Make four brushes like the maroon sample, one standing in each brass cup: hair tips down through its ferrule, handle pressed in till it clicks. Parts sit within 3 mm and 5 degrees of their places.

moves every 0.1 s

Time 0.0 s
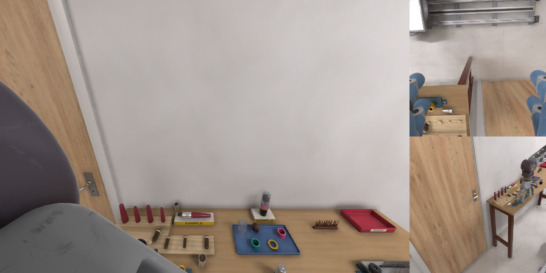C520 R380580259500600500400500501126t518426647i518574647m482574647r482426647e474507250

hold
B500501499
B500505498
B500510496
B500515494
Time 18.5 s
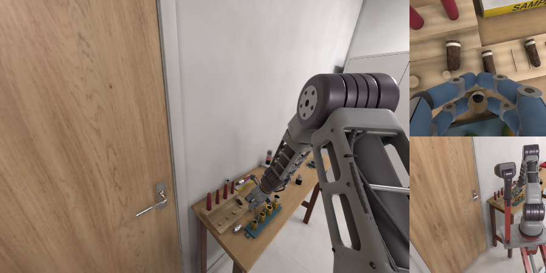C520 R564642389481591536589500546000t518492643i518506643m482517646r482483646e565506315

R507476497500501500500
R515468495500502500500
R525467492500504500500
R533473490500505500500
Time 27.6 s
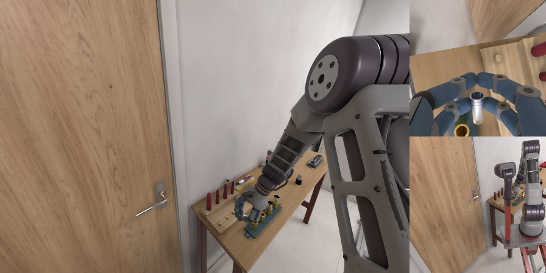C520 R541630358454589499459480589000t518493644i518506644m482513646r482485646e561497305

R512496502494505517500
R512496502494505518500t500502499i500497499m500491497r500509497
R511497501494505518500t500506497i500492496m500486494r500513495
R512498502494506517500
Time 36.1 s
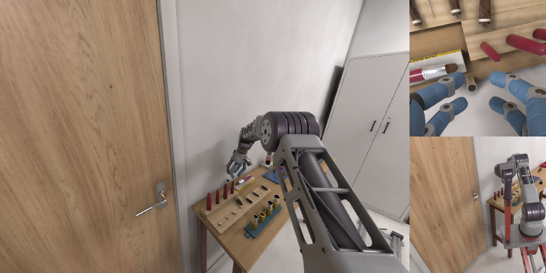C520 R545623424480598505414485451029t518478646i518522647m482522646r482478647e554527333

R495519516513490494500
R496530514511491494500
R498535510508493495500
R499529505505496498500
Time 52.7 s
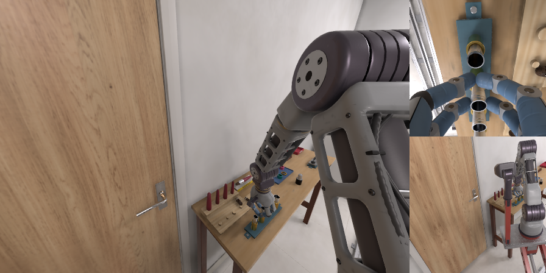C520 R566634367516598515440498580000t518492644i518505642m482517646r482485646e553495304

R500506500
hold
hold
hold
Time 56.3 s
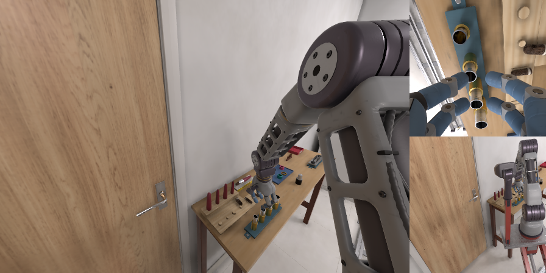C520 R569625374515598512453496588021t518481646i518518646m482520646r482481646e554494301

R511503528500519503500t500498501i500503501m500501501r500498501
R511507528500519503500
R511510529500520503500
R511509529500520503500
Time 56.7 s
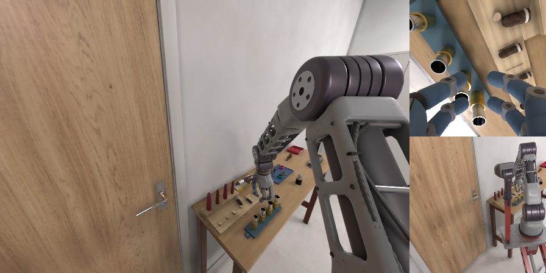C520 R573628386514599507481495598024t518480647i518520646m482520646r482480646e557501311

R511509529501519502500
R511509528501519502500
R511509528501519503500
R511509529500519503500
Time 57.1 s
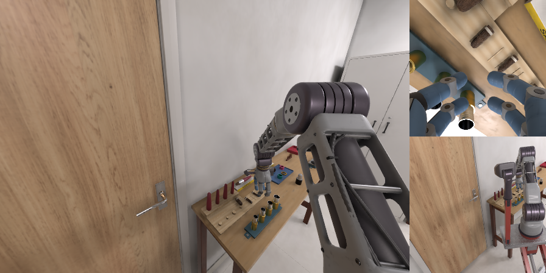C520 R578632398511599504509495599024t518480647i518520646m482520646r482480646e560510320

R512509529500519503500
R511509528501520503500
R511509528501520503500
R511509528501519503500
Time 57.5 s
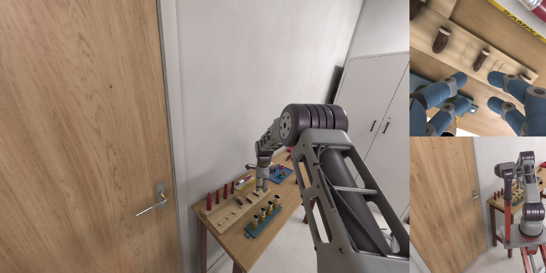C520 R582635410508600502537496593024t518480647i518520646m482520646r482480646e564522328

R512509528500519503500
R511509528500519503500
R511510528500519502500
R511509528501519502500
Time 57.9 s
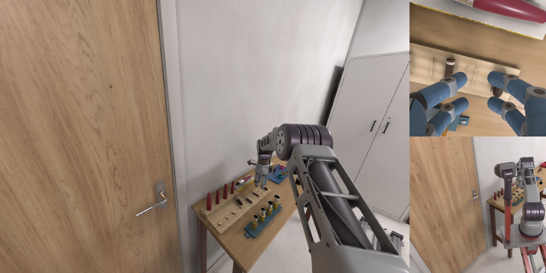C520 R587639422504600500562498579024t518480647i518520646m482520646r482480646e568536336

R511509528501519503500
R511509526501518503500
R508507520501514502500
R505504513500509501500
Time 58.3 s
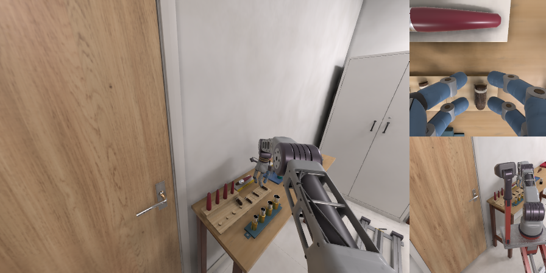C520 R590642431500600500578500562024t518480647i518520646m482520646r482480646e572553342

R502501507
hold
R500500500501500500500
hold
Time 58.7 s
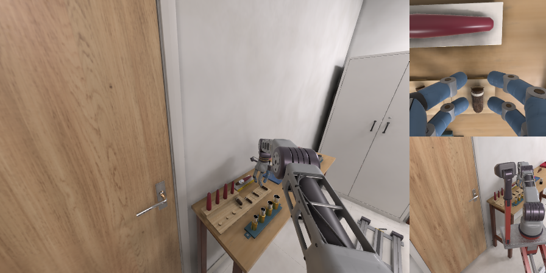C520 R591643433500600500579500561024t518480647i518520646m482520646r482480646e572557343

hold
R500504500
R499508500500499500500
R499512500
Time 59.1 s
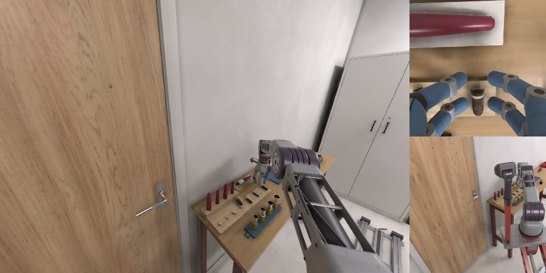C520 R591645433500600500579500561024t518480647i518520646m482520646r482480646e572557343

R499512500t500502500i500499500m500499500r500501500
R499512500t500505500i500496500m500496500r500505500
R500509500
R500505500t500505500i500496500m500496500r500505500
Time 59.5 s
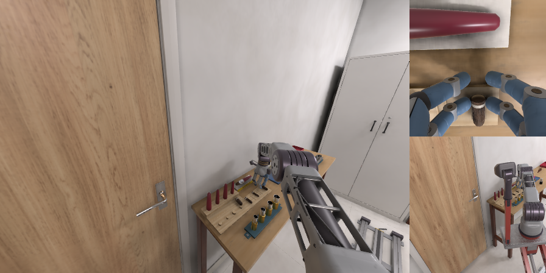C520 R590649433500600500579500561017t518484647i518517646m482517646r482483647e572560344

Rt500505500i500496500m500496500r500505500
Rt500505500i500496500m500501500r500499500
Rt500505500i500496500m500501500r500499500
Rt500505500i500496500
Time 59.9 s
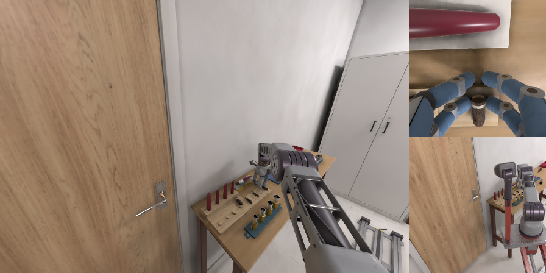C520 R590649433500600500579500561006t518491647i518513646m482518647r482483647e572560344

Rt500505500i500496500
Rt500505500i500495500
Rt500503500i500495500
Ri500495500
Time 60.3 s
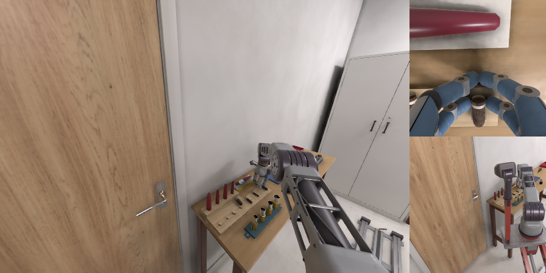C520 R590649433500600500579500561000t518495647i518509647m482518647r482483647e572560344

Rt500502499i500498499m500497499r500503499
Rt500505498i500495497m500494498r500507498
R500499500i500495497
R500493500
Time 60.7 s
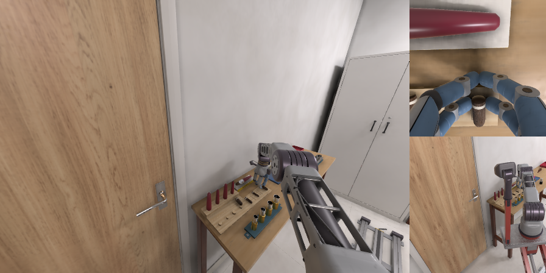C520 R590649433500600500579500561000t518496647i518508646m482516646r482485646e572560344

R500483499
R500468497502499502500
R500457493504499504500
R499454486507499507500t500503498i500495498
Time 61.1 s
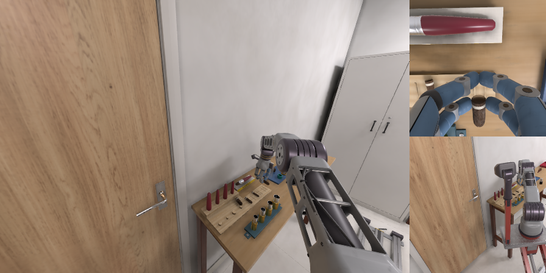C520 R590635431496600504578500562000t518496647i518508646m482516646r482485646e573549341

R498459480511498511500
R499467477513498513500
R499476476513498513500
R498484476512497514500t500503499i500496498
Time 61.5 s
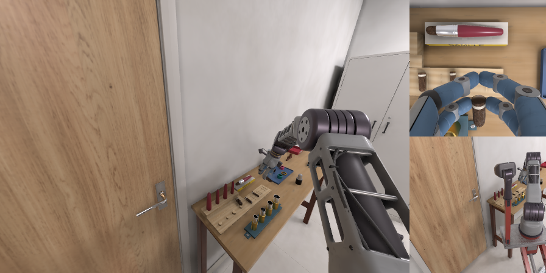C520 R589622422478595522576503565000t518496646i518508646m482516646r482485646e577525328

R498488476513497514500
R499492477513497514500
R498494477513497514500
R498496477513498514500
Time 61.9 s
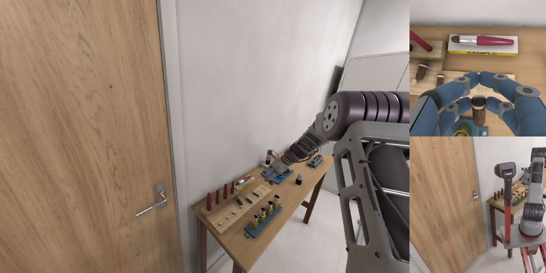C520 R588619412459583537573505569000t518496646i518508646m482516646r482485646e582514317

R498496477513498513500
R499496477513497513500t500502498
R498497477513497514500
R498497477514497514500
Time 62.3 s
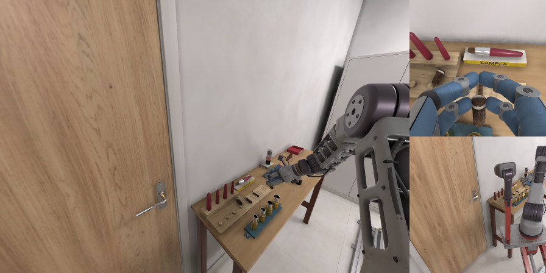C520 R587617403443565550569505572000t518495646i518508646m482516646r482485646e588511311

R498497477514497513500
R498497477513497513500t500503499
R498497478513497514500
R498497478513498514500
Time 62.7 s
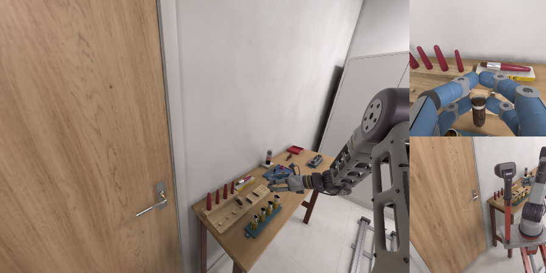C520 R586614393431542559566504575000t518495646i518508646m482516646r482485646e595513309

R498498477513498513500
R497497477513497513500
R498498478513497514500
R498501480513497513500t500502499i500497499
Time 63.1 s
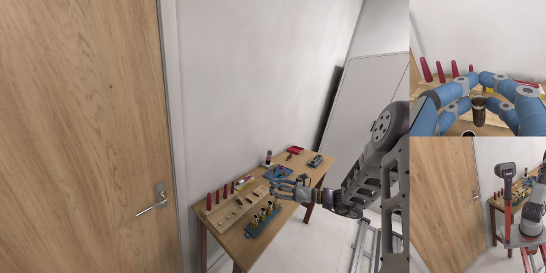C520 R584613384423517562563502578000t518495646i518508646m482516646r482485646e603518309

R498504482511498511500
R498509487508499508500
R499513493504499505500
R499510498
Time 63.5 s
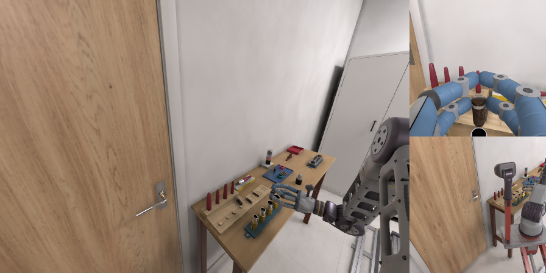C520 R584616379421503561561500579000t518495646i518508646m482516646r482485646e609527311

hold
hold
hold
R500503500
R500505500500500499500
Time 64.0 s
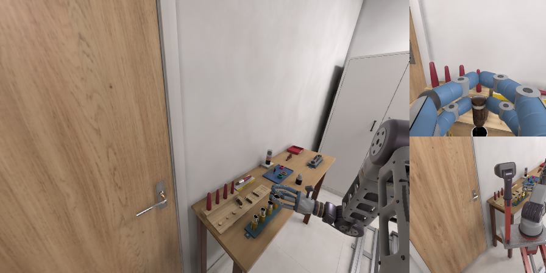C520 R584617379421503561561500579000t518495646i518508646m482516646r482485646e609528312

R501507500
R501507500
R500508500
R500508500
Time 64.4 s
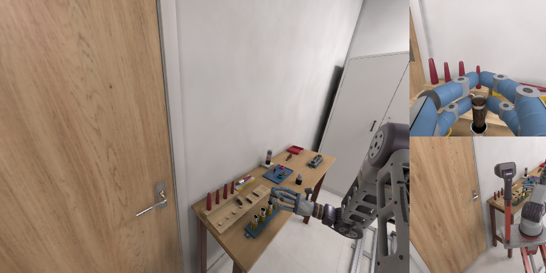C520 R584620379421503561561500579000t518495646i518508646m482516646r482485646e610530313

R500511500
R500514500t500503499
R500516500
R500515500
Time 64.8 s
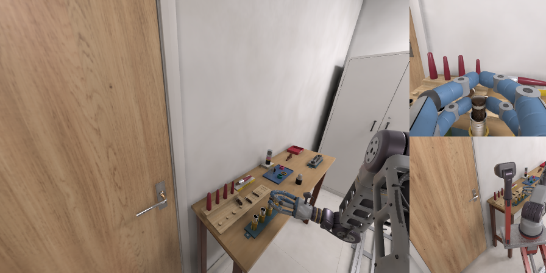C520 R584626379421503561561500579000t518495646i518508646m482516646r482485646e612535314

R500510500
hold
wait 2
Rt500500499i500498499m500496499r500504499
R500501500t500493500i500505500m500499499r500500499
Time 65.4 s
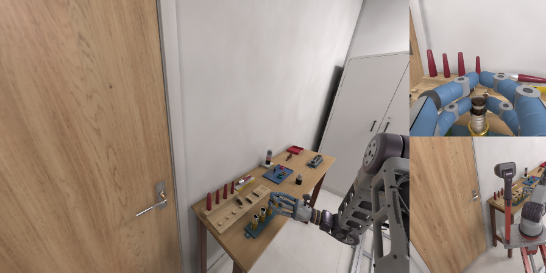C520 R584628379421503561561500579000t518495646i518508646m482516646r482485646e613537315

Rt500485500i500512500m500504500r500495500
Rt500484501i500514501m500505500r500494500
Rm500505501r500494501
R500499500499500500500r500497500
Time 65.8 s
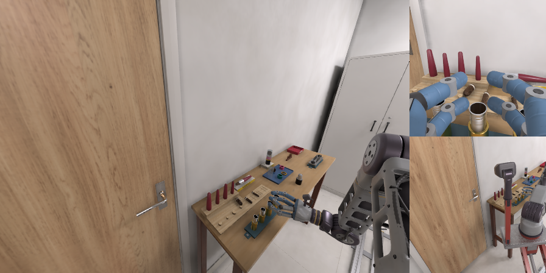C520 R584628379421503561561500579026t518479647i518521647m482521646r482480647e613537315

R500492500499500499500t500499500i500502500m500501500
R499485501499500498500t500502500i500498500m500498500r500502500
R498484505496501495500t500503500
R497488511492501492500t500504498i500494498m500494498r500506498
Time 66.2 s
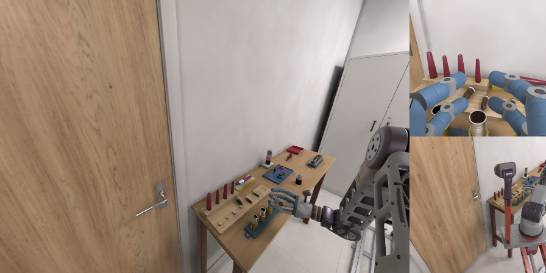C520 R584624380422508562562500579025t518479647i518521647m482520647r482480647e610531313

R495495515489501489500t500501500i500499500m500499500r500501500
R495502516487502488500i500499500r500501500
R494506517487502487500t500503500i500496499m500496499r500504499
R494508517487502486500t500501500i500499500m500499500r500500501
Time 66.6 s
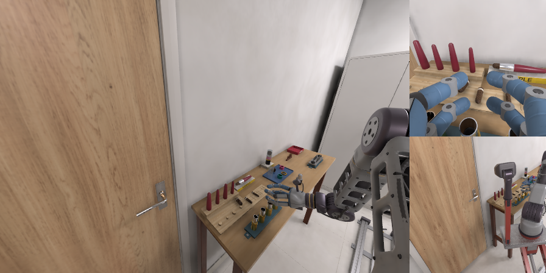C520 R582624387426531560564503577021t518481646i518518646m482518646r482483646e602521312

R494508518487502486500t500501500i500499500m500499500r500501500
R495508518487503486500t500504499i500495499m500495499r500505499
R494508518487502486500t500501500i500500501m500500501r500501500
R494508517487502486500t500503499i500495499m500495499r500506499
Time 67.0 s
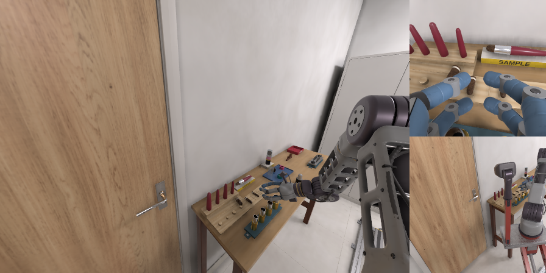C520 R579629394437556553567504575014t518485646i518515646m482515646r482486646e592516314

R494508517486502486500t500498501i500502501m500502501r500497501
R494509518486502486500
R493508518487502486500i500503501m500503501
R493508518487502486500
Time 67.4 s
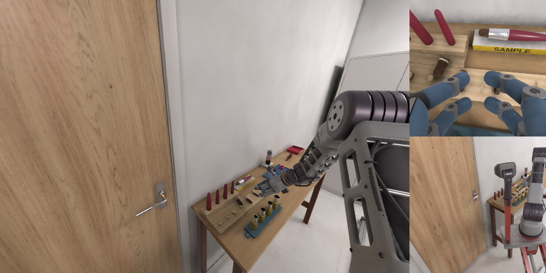C520 R577633401451577542569505572017t518483647i518516646m482516646r482484646e583514317

R494508518487502486500
R494509519487503486500
R493509518487503486500
R493510518487502486500
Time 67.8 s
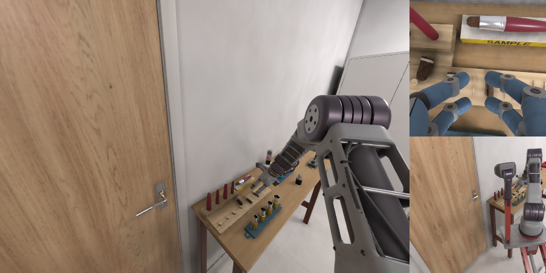C520 R575637408469591527573504569018t518483647i518517647m482517647r482483647e574517323

R494510518487502486500
R494510518487502486500
R494509518487502486500
R495509517488503487500
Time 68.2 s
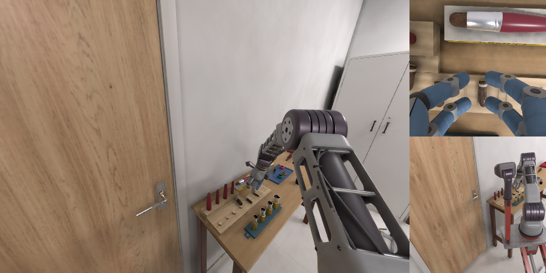C520 R573641416489599510575502567018t518483647i518517647m482517647r482483647e566527332

R496507513491502489500
R498504508494501493500
R499501503497501496500
R500501501
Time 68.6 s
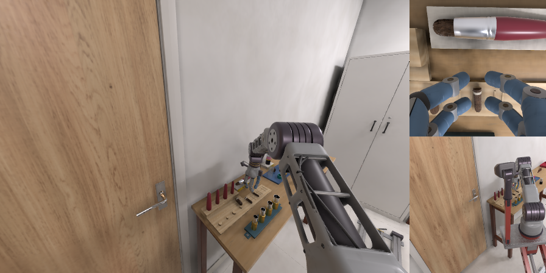C520 R572643419500600500576500565018t518483647i518517647m482517647r482483647e562535337

R500500500500500500500
hold
hold
R499504499
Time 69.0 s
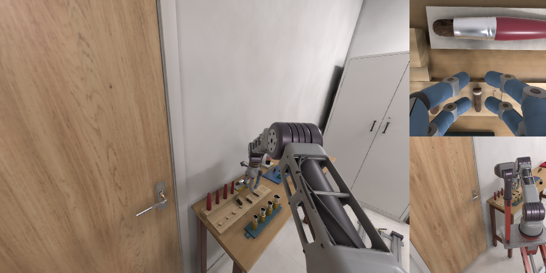C520 R572643419500600500576500565018t518483647i518517647m482517647r482483647e562535337

R499509499500499501500
R499513499
R500513500t500502500i500498500m500498500r500502500
R500511500t500505500i500495500m500495500r500505500
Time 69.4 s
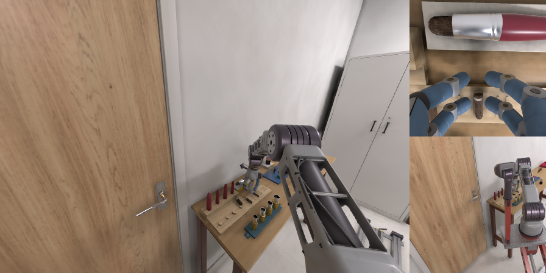C520 R572648419500600500576500565017t518483647i518517647m482516647r482483647e562537338

R500509500t500505500i500495500m500495500
R500506500t500505500i500495500m500495500r500505500
Rt500505500i500495500m500499500r500505500
Rt500505500i500495500r500501500
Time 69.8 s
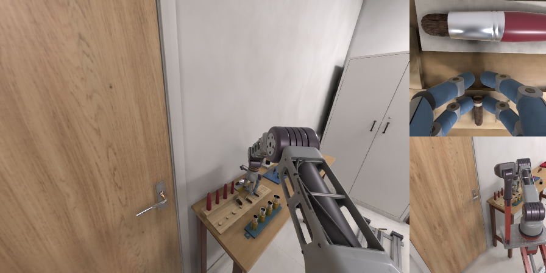C520 R572650419500600500576500565005t518490647i518511647m482513647r482487647e562538338

Rt500505500i500495500
Rt500501499i500499499m500497499r500503499
Rt500503498i500495497m500492497r500508497
Rt500506497i500490495m500487495r500513495
Rt500508497i500488495m500485494r500516494
Rt500501499i500497499m500494498r500507498
R500500500r500506498
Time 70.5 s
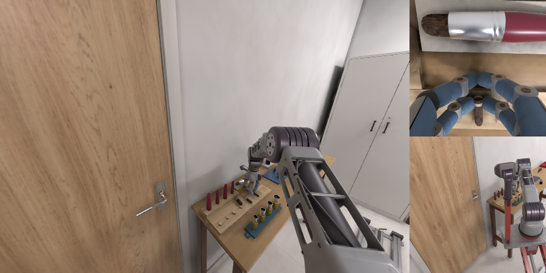C520 R572650419500600500576500565000t518494646i518506646m482512647r482488647e562539338

R500493499t500501499
R500482499501499501500
R500465496502499502500
R499453491504500504500
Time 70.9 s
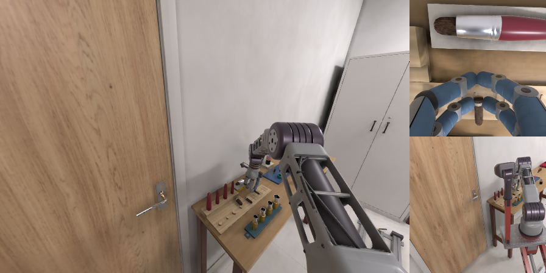C520 R571642418498600501575501566000t518493646i518506646m482513647r482488647e562533336

R498450483508499509500
R497456477511498512500
R496467474513498514500
R495478473513498515500
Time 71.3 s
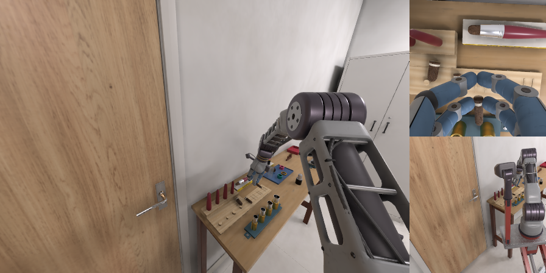C520 R570624410483597516574502568000t518493646i518506646m482513647r482488647e566513322

R496486472513498515500
R496490472514498515500
R496493472514498515500
R496496473514498515500
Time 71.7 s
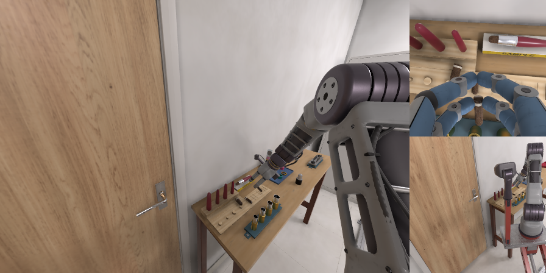C520 R568619399462586533571504570000t518493646i518506646m482513647r482488647e571502310

R495498473514498515500
R496500473514498515500
R496500474514497515500
R496500474514497515500
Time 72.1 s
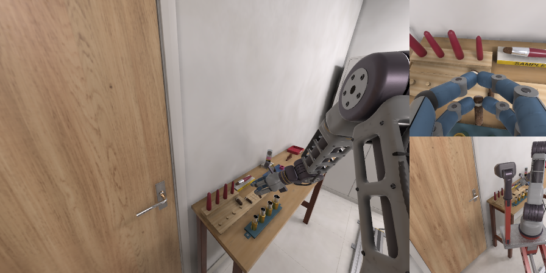C520 R565618387445568548568505573000t518493646i518506646m482513647r482488647e577500304

R495500474514498514500
R495501474514498514500
R495501474514498515500
R496501473514498515500
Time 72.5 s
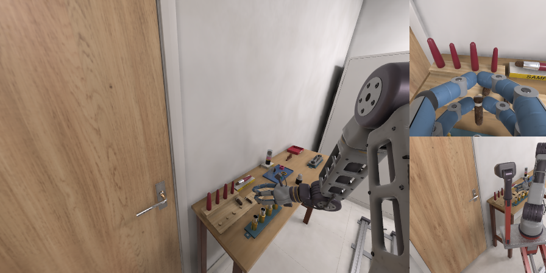C520 R563617377431544558566503575000t518493646i518506646m482513647r482488647e586504305

R495501473514497515500
R495502474514497515500
R495502475513498514500
R495501475512498513500
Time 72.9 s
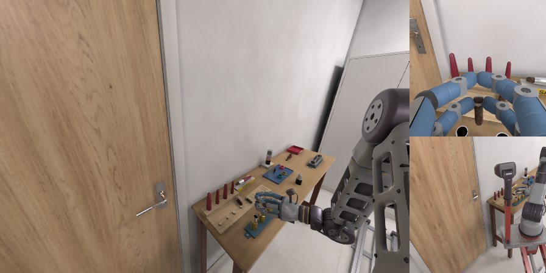C520 R561617366423517562563501578000t518493646i518506646m482513647r482488647e597514309

R496500481510498511500
R498501488507499508500
R498500494
R499500498501499501500
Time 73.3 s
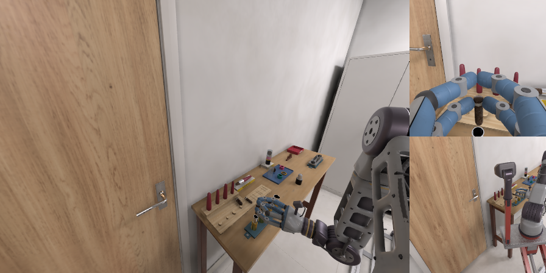C520 R560617360421502562562500579000t518493646i518506646m482513647r482488647e603522312

hold
hold
hold
R500503500
